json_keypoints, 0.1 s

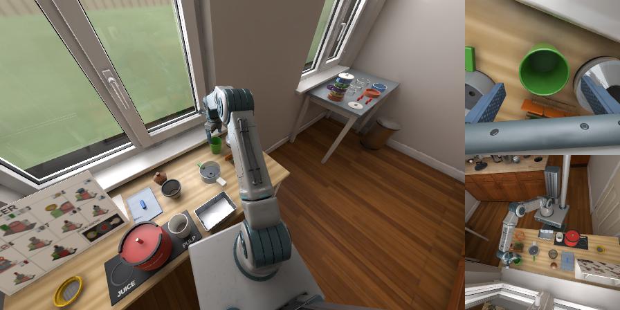R 694 -58 138, 0 0 -100, 65 -76 1, 101. Base. Camera -4 120 775, 61 -26 -75, -39 -92 0
{"arm": {"points": [693.9, -57.6, 258.3, 655.2, -12.0, 138.0, 733.4, -104.0, 138.6]}, "base": [0.0, 0.0, 0.000]}

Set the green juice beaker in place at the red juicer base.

{"arm": {"points": [695.8, -59.8, 257.4, 657.6, -14.4, 136.9, 735.8, -106.5, 137.9]}, "base": [0.1, 0.0, 0.000]}
